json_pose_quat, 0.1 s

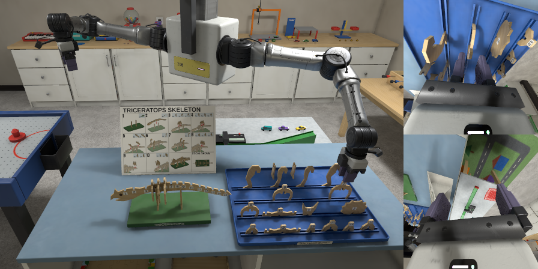R 463 -388 420, 0 0 -100, -40 -91 0, 94. L 164 770 130, 0 -1 -100, 80 60 -1, 24. Base. Camera 1126 765 813, -70 -47 -53, -56 83 0
{"right": {"position": [0.463, -0.388, 0.420], "rotation": [0.001, -0.978, 0.207, -0.001], "gripper": 0.094}, "left": {"position": [0.164, 0.770, 0.130], "rotation": [0.001, 0.448, 0.894, -0.003], "gripper": 0.024}, "base": [0.000, 0.000, 0.000]}

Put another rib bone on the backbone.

{"left": {"position": [0.164, 0.770, 0.127]}}
